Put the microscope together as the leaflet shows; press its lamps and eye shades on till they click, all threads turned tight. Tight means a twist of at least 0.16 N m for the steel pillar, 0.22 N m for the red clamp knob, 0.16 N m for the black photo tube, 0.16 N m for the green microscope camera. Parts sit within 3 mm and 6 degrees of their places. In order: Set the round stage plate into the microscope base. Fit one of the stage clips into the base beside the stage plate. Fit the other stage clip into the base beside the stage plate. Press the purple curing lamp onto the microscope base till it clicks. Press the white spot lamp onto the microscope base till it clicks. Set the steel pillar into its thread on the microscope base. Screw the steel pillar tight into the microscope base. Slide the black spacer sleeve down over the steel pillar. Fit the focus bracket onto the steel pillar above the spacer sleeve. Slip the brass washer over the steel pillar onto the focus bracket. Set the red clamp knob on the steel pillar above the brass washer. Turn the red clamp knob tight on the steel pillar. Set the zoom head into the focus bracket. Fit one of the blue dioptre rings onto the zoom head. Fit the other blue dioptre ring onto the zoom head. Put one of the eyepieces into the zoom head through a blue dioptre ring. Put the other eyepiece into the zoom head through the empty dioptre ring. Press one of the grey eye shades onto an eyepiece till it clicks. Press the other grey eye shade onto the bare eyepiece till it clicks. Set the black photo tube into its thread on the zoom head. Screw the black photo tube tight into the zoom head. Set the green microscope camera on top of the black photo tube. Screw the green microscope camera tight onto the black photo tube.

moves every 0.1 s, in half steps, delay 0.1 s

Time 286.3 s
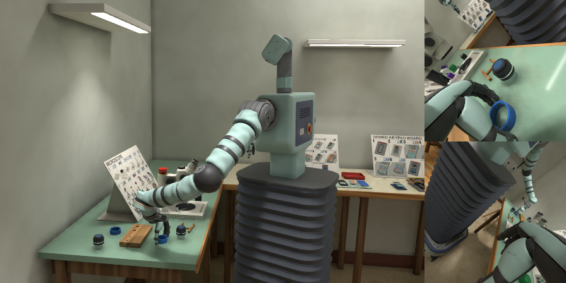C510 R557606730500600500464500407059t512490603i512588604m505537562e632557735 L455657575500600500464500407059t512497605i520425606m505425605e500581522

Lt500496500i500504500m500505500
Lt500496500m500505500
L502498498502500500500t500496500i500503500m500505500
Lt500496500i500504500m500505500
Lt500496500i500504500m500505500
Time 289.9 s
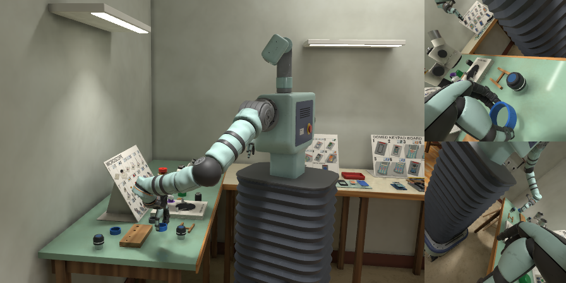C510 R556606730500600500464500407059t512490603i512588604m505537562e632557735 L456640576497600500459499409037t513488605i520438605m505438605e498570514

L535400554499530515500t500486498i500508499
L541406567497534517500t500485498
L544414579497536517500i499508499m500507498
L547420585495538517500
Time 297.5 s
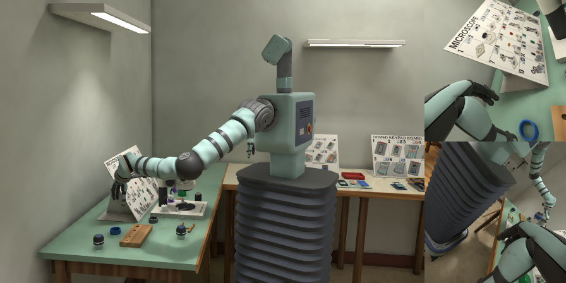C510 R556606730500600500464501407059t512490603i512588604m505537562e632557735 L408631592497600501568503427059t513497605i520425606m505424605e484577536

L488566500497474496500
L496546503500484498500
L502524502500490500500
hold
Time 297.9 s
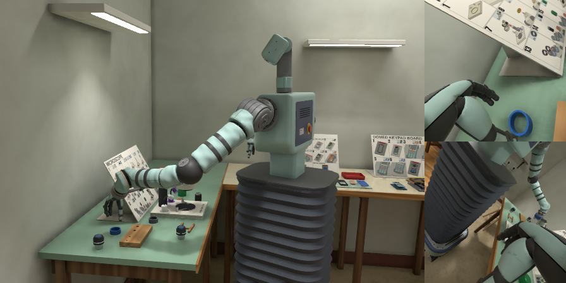C510 R557606730500600500464500407059t512490603i512588604m505537562e632557735 L405644592501600501580500440059t513497605i520425606m505424605e485581542

hold
hold
L500516500
L502534502498502500500
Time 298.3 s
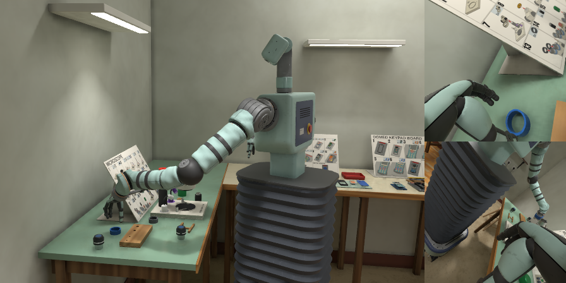C510 R557606730500600500464500407059t512490603i512588604m505537562e632557735 L405646592500600500581500441059t513497605i520425606m505424605e485582543

L502538502
L500536500
L502532500
L502526500
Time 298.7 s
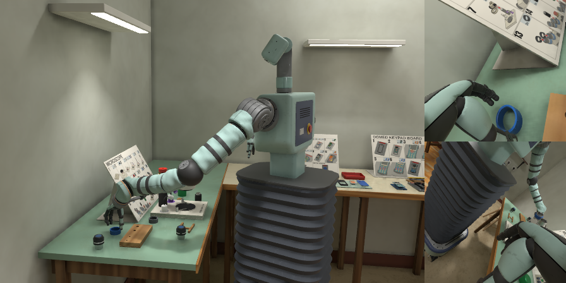C510 R556606730500600500464500407059t512490603i512588604m505537562e632557735 L405655593500600500580500440059t513497605i520425606m505424605e485584549

L502514498
hold
hold
Lt500499500i500501500m500503500
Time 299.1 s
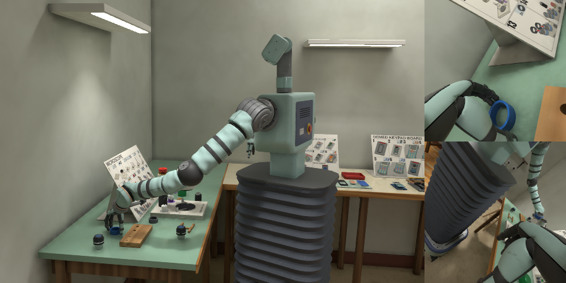C510 R557606730500600500464500407059t512490603i512588604m505537562e632557735 L405657592500600500580500441059t513497605i520425606m505424605e485585550

Lt500497500i500503500m500505500
Lm500505500
Lt500497500i500503500m500505500
Lt500497500i500503500m500505500
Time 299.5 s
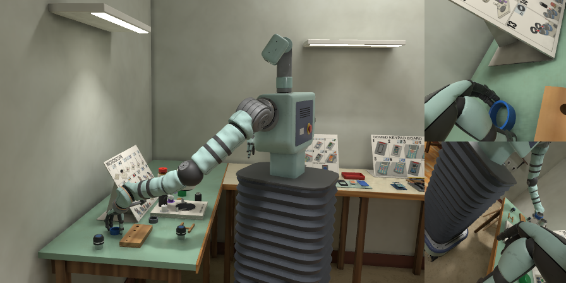C510 R557606730500600500464500407059t512490603i512588604m505537562e632557735 L405657592500600499580500441053t513494605i520428606m505430605e485585550

Lt500497500i500503500m500505500
Lt500497500i500504500m500505500
Lt500497500i500504500m500505500
Lt500497500i500504500m500505500
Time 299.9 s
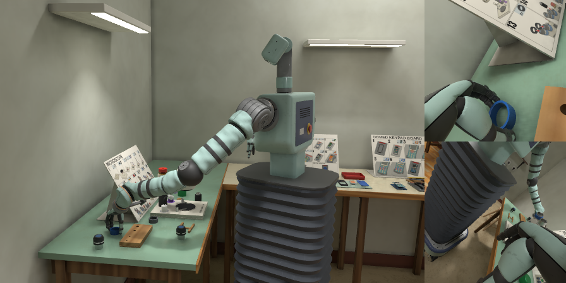C510 R557606730500600500464500407059t512490603i512588604m505537562e632557735 L405657592500600499580500441044t513491605i520432606m505436605e485585550

Lt500496500i500505500m500505500
Lt500501500i500505500m500501500
Li500506500
Li500506500
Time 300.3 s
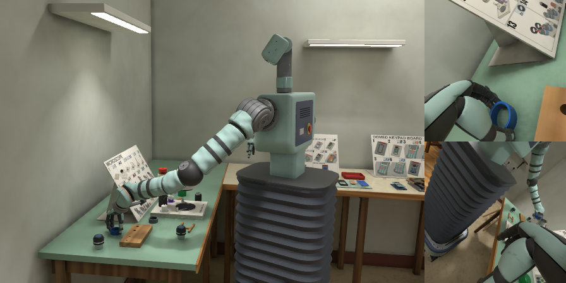C510 R557606730500600500464500407059t512490603i512588604m505537562e632557735 L405657592500600499580500441041t513491605i520438606m505438606e485585550

Lt500499500i500502500m500501500
Lt500493499i500502499m500503499
Lt501487498i499504498m500506498
Lt501485498i499507498m500507498
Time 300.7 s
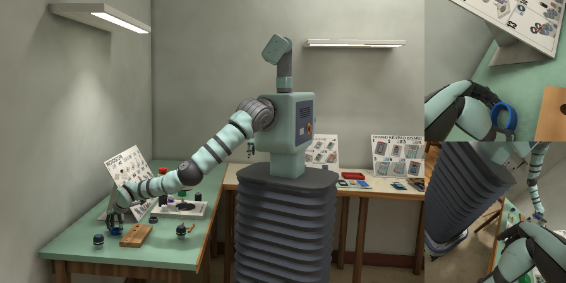C510 R557606730500600500464500407059t512490603i512588604m505537562e632557735 L405657592500600499580500441038t513490604i520439605m505439605e485585550

hold
L502494500t500490499m500506499
L502478500
L502462498i499506499
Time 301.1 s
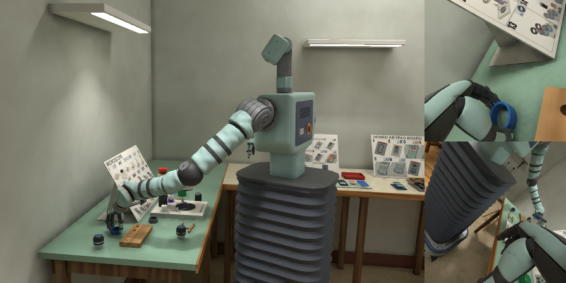C510 R557606730500600500464500407059t512490603i512588604m505537562e632557735 L406655593500600499580500440038t513490604i520439605m505440605e485584549

L500460498
L502466498
L502478498
L502490500
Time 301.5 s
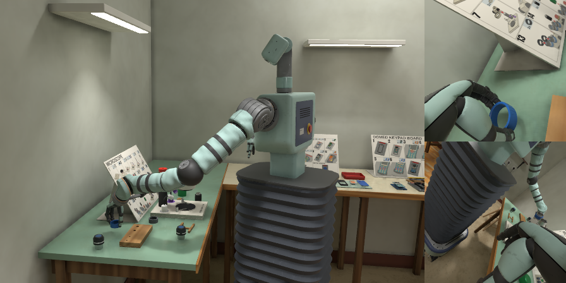C510 R557606730500600500464500407059t512490603i512588604m505537562e632557735 L405649592500600499580500441038t513490604i520439605m506440605e485583545

hold
hold
L500472500
L502442500
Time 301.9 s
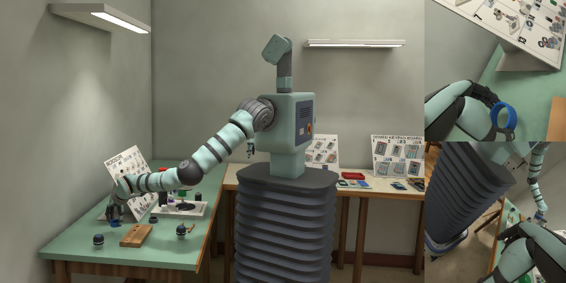C510 R556606730500600500464500407059t512490603i512588604m505537562e632557735 L405644593500600499580500441038t513490604i520439605m506440605e485582544

L505414503501512504500
L509396513501524506500t501488499i500506499
L517388527500532508500t501486499i500507499m500506498
L527390544500538510500t501485499i499508499m500507498
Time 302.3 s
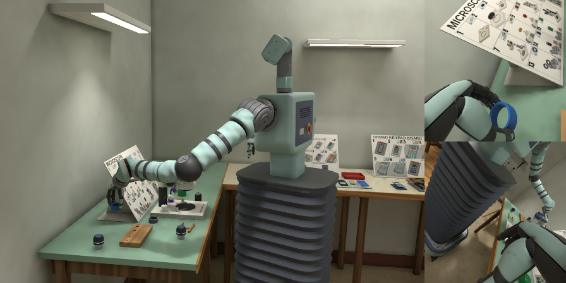C510 R557606730500600500464500407059t512490603i512588604m505537562e632557735 L407625596495600499570503429037t513490604i520440605m506440605e483575535

L536400560498542513500
L546410571498546513500
L556420577496548513500
L565430581494550513500
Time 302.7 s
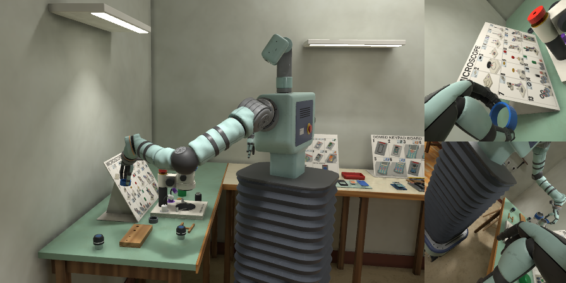C510 R557606730500600500464500407059t512490603i512588604m505537562e632557735 L416606611484599500542507410037t513490605i520440606m506440605e480569534

L573440582492552514500
L579448583490552514500
L583456582489552514500
L589462581489554514500e477496549
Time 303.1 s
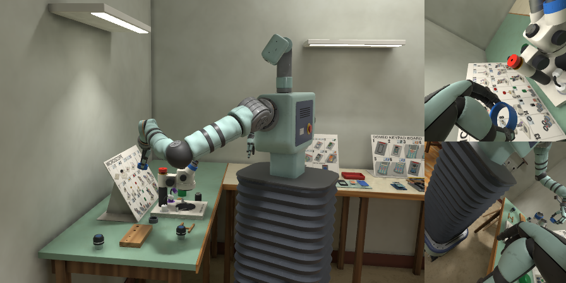C510 R557606730500600500464500407059t512490603i512588604m505537562e632557735 L433594629473596501504502400037t513490605i520440606m506440605e474565541

L594468578487552515500e476496556
L598472573485550515500e475490562
L603476568485550515500e477486570
L606480565483548516500e480486575
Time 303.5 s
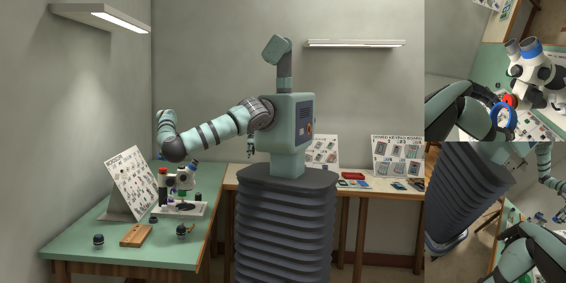C510 R557606730500600500464501407059t512490603i512588604m505537562e632557735 L453589645461592502467488406037t513490605i520440606m506440605e469563554

L609486560482544514500e483486583
L610490554482540512500e486482586
L607498547484534511500e494488585
L597506540487528509500t502485498m499507498
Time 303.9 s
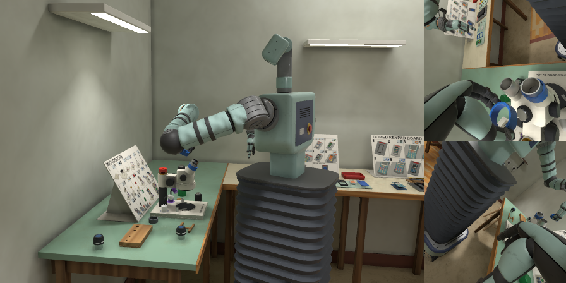C510 R557606730500600500464500407059t512490603i512588604m505537562e632557735 L477587658452588503443471423037t513490605i520440606m506440605e467560573

L574516526489522506500
L548526515493516503500
L518528507496508501500t501487498i499507498m500506498
L496524499t501489499i500506499m500505499
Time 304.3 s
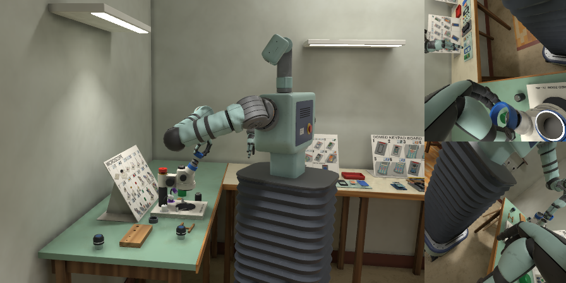C510 R557606730500600500464500407059t512490603i512588604m505537562e632557735 L488593663449586503435464433037t514490605i520440606m505440605e468561582

L493512495t500489499
hold
hold
hold
L500500498
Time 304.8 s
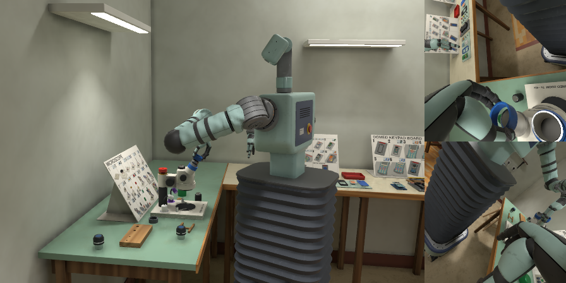C510 R557606730500600500464500407059t512490603i512588604m505537562e632557735 L487595663450586503435465433037t513490605i521440606m505440606e469563581

L498504498500500502500
L498506498
L496506499
L495506497
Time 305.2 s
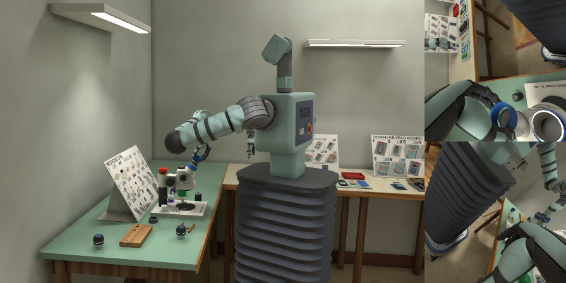C510 R557606730500600500464500407059t512490603i512588604m505537562e632557735 L486596663449586503435464433037t513490605i521440606m505440606e469564581

L495506497
L496506499
L496506499
L495506497
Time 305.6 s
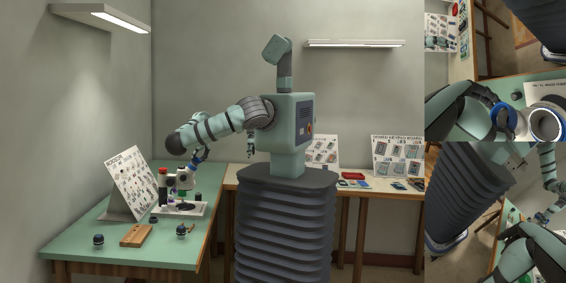C510 R557606730500600500464500407059t512490603i512588604m505537562e632557735 L485598663449586503435464433037t513490605i521440606m505440606e470565580

L495506497
L495506497
L495506497
L495506497
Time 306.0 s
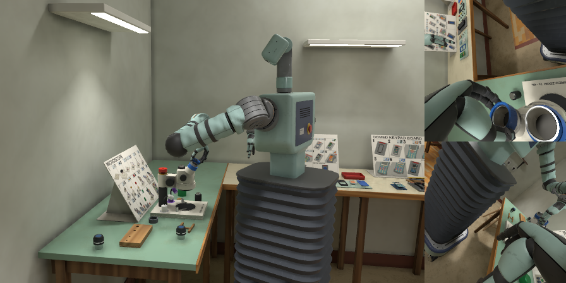C510 R557606730500600500464500407059t512490603i512588604m505537562e632557735 L484600663449586503435464433037t513490605i521440606m505440606e470566580

L496508499
L496508499
L495506497
L497504496
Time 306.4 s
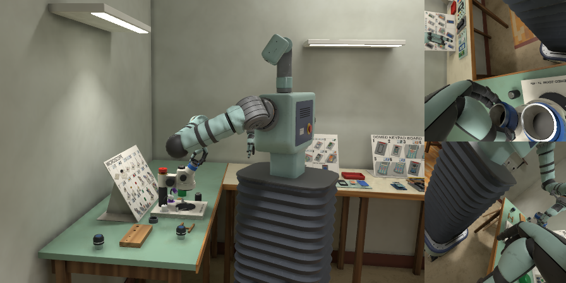C510 R557606730500600500464500407059t512490603i512588604m505537562e632557735 L483603663449586503435464433037t513490605i521440606m505440606e471567579

hold
Lt500488499i498506499m500505498
Lt500486498i498507498m500506497
Lt500484498m500507498
Lt500492499i500504499m500503499
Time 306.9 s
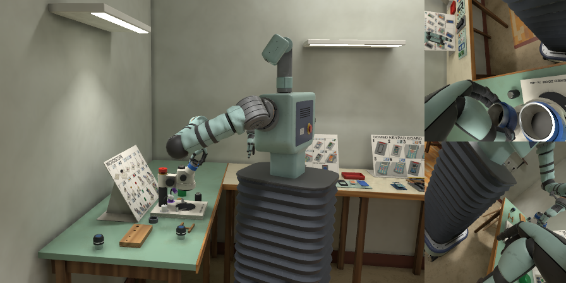C510 R557606730500600500464500407059t512490603i512588604m505537562e632557735 L482603663449586503435464433040t513492605i521439605m505439605e471567579

Lt501500500i501500500m500500501
Lt501501500i501499500m500499500
Lt500502500i500498500m500498500
Lt500502500i500498500m500498500
Lt500503500i500497500m500497500
Lt500505500i500490500m500491500
Lt500502500i500491500
Lt500499500i500494500
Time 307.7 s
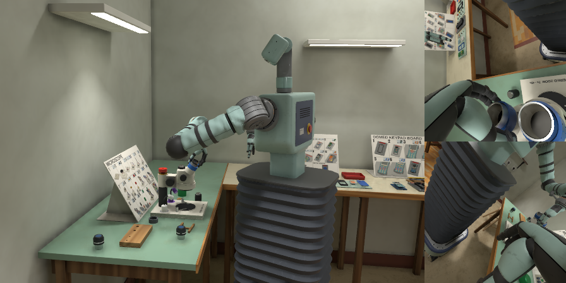C510 R557606730500600500464500407059t512490603i512588604m505537562e632557735 L482603663449586503435464433052t513496605i520430605m505431605e471568579

Lt500497500
L504490497
L509478496e499498504
L515464495502500500500
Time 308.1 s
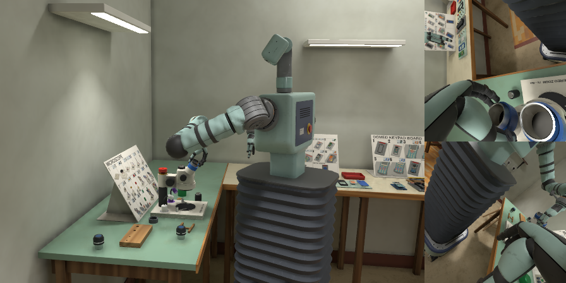C510 R557606730500600500464500407059t512490603i512588604m505537562e632557735 L483601663449586503436464433052t513493605i520429605m505429605e470567579

L519452492504496499500
L498444478507488497500t500501500i499498500m500498500
L461444455511480492500
L429454436513474491500
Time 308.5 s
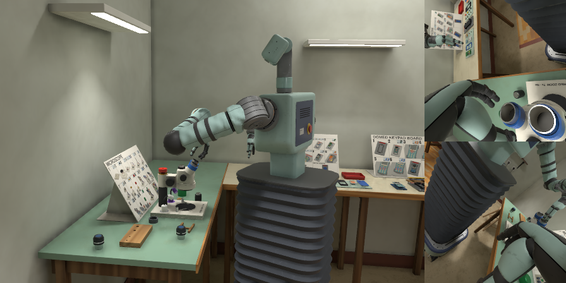C510 R557606731500600500464500407059t512490603i512588604m505537562e632557735 L481590659451587504441470425053t513494605i520427605m505428605e467561574

L412468425514470489500e499492400
L405480420516466489500e513502396
L405490418518462488500e521502398
L407496418518460488500e526502403
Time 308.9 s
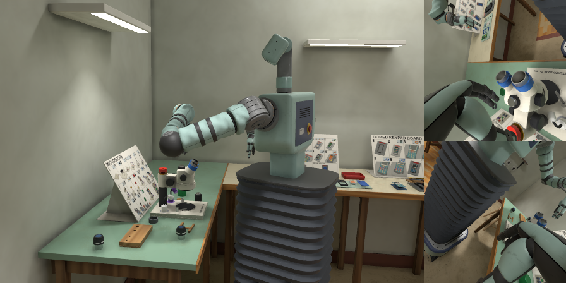C510 R557606730500600500464500407059t512490603i512588604m505537562e632557735 L461585642459591503460485410054t513494605i520427605m505427605e469561550

L408500416516458489500e530500413
L412504413516456487500e534498420
L414508411516454487500e535498430
L417512408514452487500e535500438
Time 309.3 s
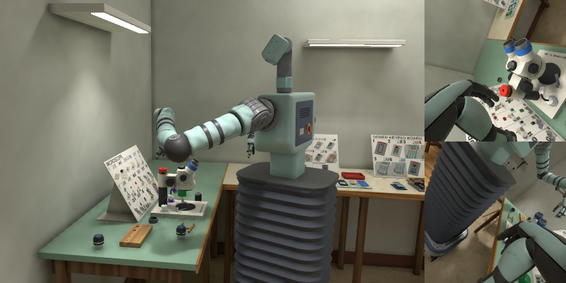C510 R557606730500600500464500407059t512490603i512588604m505537562e632557735 L439587620469595503496502400054t513494605i520427605m505427605e477560532

L419516408514450487500
L423520407512450488500
L425524406510450488500
L429530404510450488500
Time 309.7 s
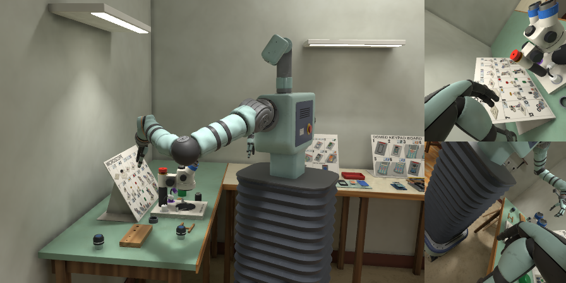C510 R557606730500600500464500407059t512490603i512588604m505537562e632557735 L424592602477597502530509405054t513494605i520427605m505427605e483559522

L432536403508450488500
L439542404506452487500
L443550407506452487500e515518495
L448560410504454489500
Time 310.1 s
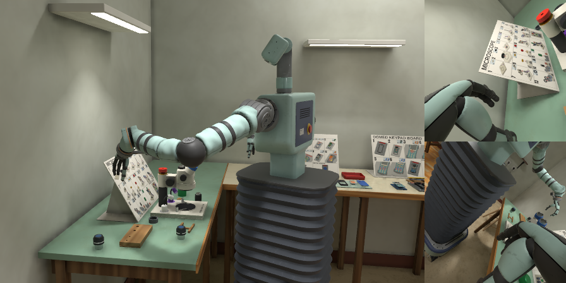C510 R557606730500600500464500407059t512490603i512588604m505537562e632557735 L408603578489599501567509426054t513494605i520427605m505427605e487561518

L455572413502456489500
L461582422502458489500
L469592435500460492500
L480596451498466492500
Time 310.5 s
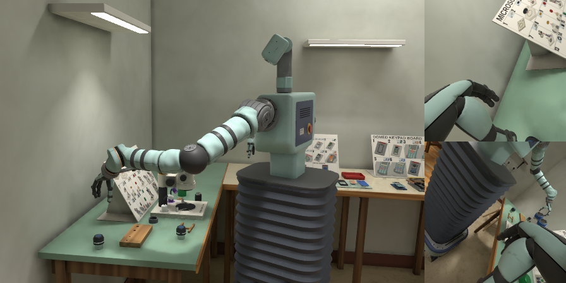C510 R556606730500600500464500407059t512490603i512588604m505537562e632557735 L400622561496600501587504450054t513494605i520427605m505427605e488567521

L490590469499472494500
L495574487497480496500
L499558496497486496500
L502538502500490498500
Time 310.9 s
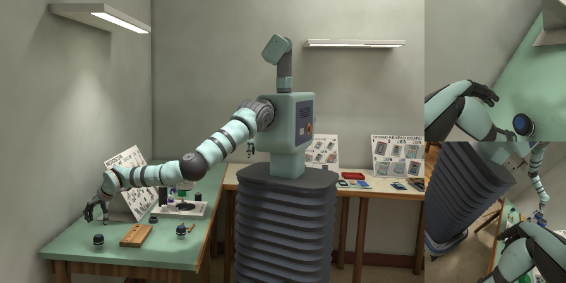C510 R556606730500600500464501407059t512490603i512588604m505537562e632557735 L399636558500600500593500462054t513494605i520427605m505427605e488574528

hold
L502502502
L502498500
hold
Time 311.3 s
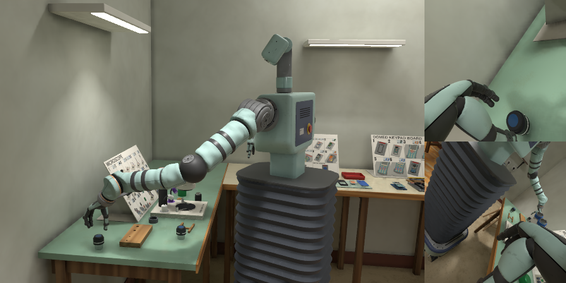C510 R557606730500600500464500407059t512490603i512588604m505537562e632557735 L399639558500600500593500464054t513494605i520427605m505427605e488575529

L502506500
L502524502
L502534502498502500500
L502538502
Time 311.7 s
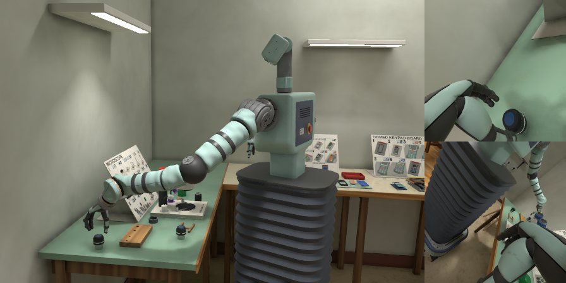C510 R557606730500600500464500407059t512490603i512588604m505537562e632557735 L399645558500600500593500463054t513494605i520427605m505427605e488577531

L502534500500500500500
L502530500
L502520500
L502506500
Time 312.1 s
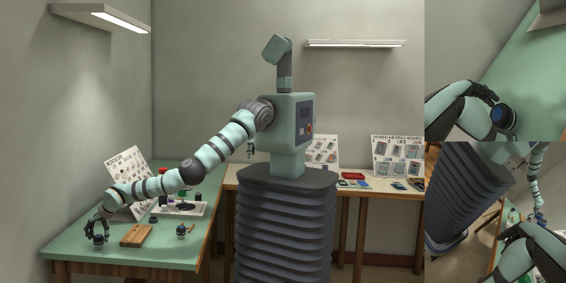C510 R556606730500600500464500407059t512490603i512588604m505537562e632557735 L399651558500600500593500463054t513494605i520427605m505427605e487580536

hold
hold
Lt500495500i500504500m500505500
hold
Li500504500m500505500
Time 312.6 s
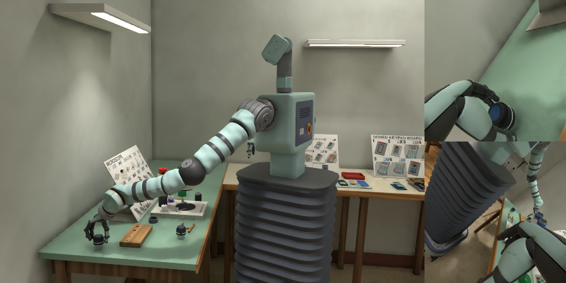C510 R557606730500600500464500407059t512490603i512588604m505537562e632557735 L399651558500600500593500463048t513491605i519430605m505431605e487580536

Lt499496500i501505500m500505500
Lt499496500m500505500
Lt500496500i500505500m500505500
Lt500496500i500505500m500505500
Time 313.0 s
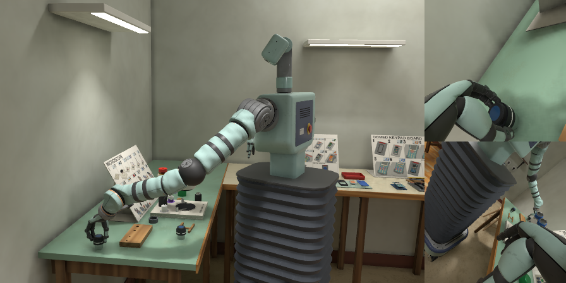C510 R557606730500600500464500407059t512490603i512588604m505537562e632557735 L399651558500600500593500463038t513487605i520435605m505436605e487580536

Lt500496500i500505500m500505500
Lt500499500i500506500m501500500
Li500501500m500501500
Lt500493499i499503499m500503499
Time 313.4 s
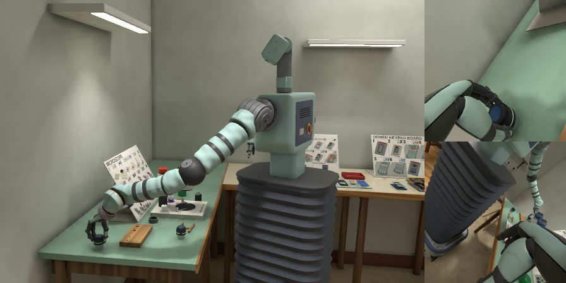C510 R557606730500600500464500407059t512490603i512588604m505537562e632557735 L399651558500600500593500463035t513486605i520439606m505438606e487580536

Lt501486498i499505499m500507498
Lt501487498m500506498
Lt501487498i499506499m500506498
L502486500
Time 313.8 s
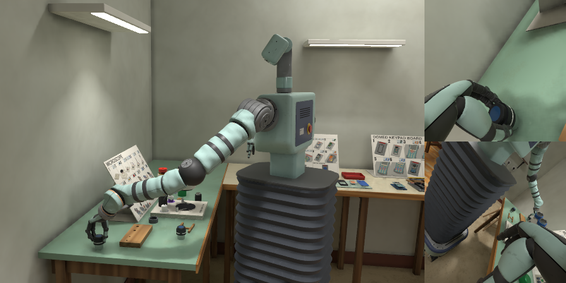C510 R557606730500600500464500407059t512490603i512588604m505537562e632557735 L399651558500600500593500463033t513484605i520439605m505439605e487580536

L502468500
L502460498
L502460500
L502470500t501486497i500507498m500507498
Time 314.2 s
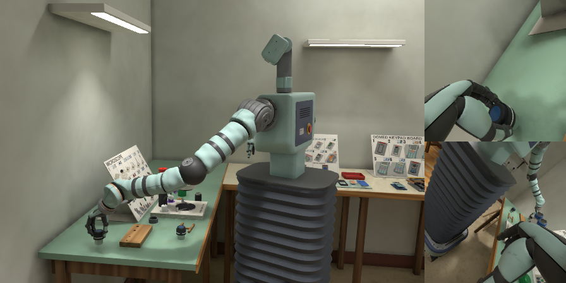C510 R557606730500600500464500407059t512490603i512588604m505537562e632557735 L399644558500600500593500464033t513484605i520439605m505439605e488577531

L502484500t501484496i499508498m500508498
Lt501483496i499509498
Lm500509498
hold
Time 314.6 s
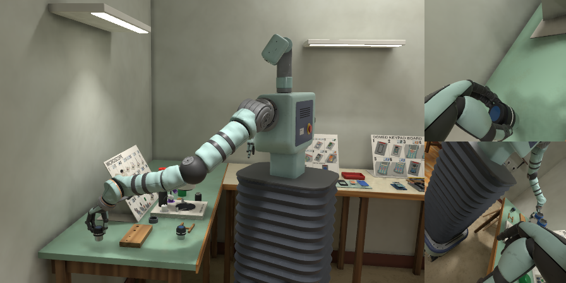C510 R556606730500600500464500407059t512490603i512588604m505537562e632557735 L399642558500600500593500463032t513484604i520439605m505439605e488577531

L504482501500506502500
L507458505501514504500
L521434516501526504500
L541416531499540506500
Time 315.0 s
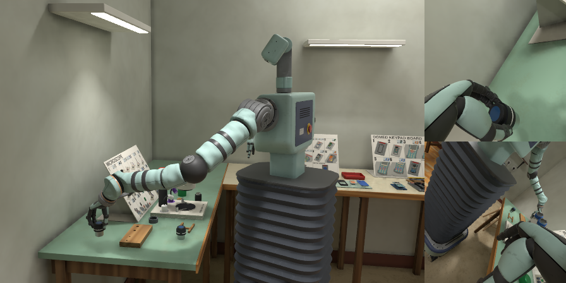C510 R556606730500600500464500407059t512490603i512588604m505537562e632557735 L401634560498600500588502453032t513484604i520439605m505440606e489574525

L556412546498552509500
L569418560498560511500
L576426565498564511500
L576436567496566509500
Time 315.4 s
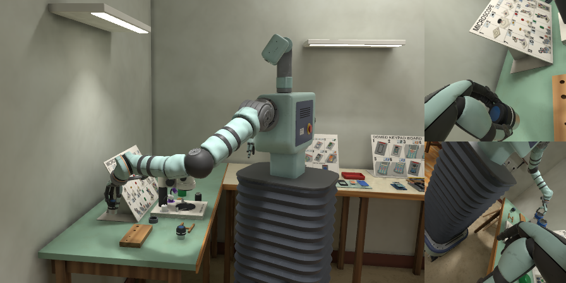C510 R557606730500600500464500407059t512490603i512588604m505537562e632557735 L415617573489599500560507421032t513484604i520439605m506440606e494566515

L576444565494566509500
L574450565492566512500
L573454563490566512500
L573458563488566511500
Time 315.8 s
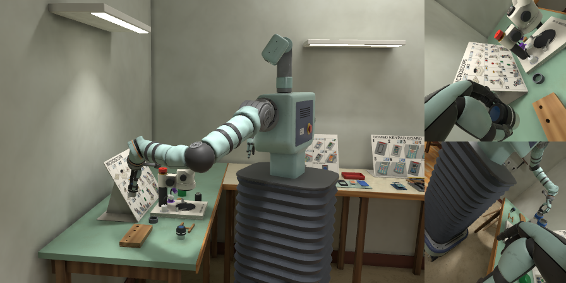C510 R556606730500600500464500407059t512490603i512588604m505537562e632557735 L431606587479598500514503401032t513484604i520439605m506440606e493561513

L573460563488566510500
L573462563486564511500
L574462565484564511500e462494536
L574464565482564512500
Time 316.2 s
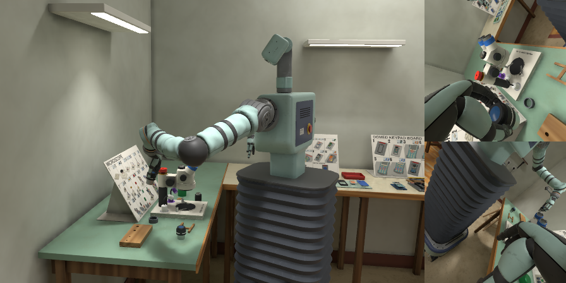C510 R557606730500600500464501407059t512490603i512588604m505537562e632557735 L446598601470596501466491406032t513484604i520439605m506440606e486558518

L574466567481564510500
L574466569480562510500
L577466571478562512500
L579468572476562513500
